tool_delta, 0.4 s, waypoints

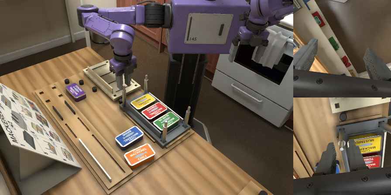R -68 612 760, 0 100 0, 76 0 65, 28. L 403 499 805, 0 100 0, 100 0 4, 94. Base. Camera 757, 3 67 74, 100 -4 0

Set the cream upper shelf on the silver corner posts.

R584498489500500500499 L501500500 B500500500
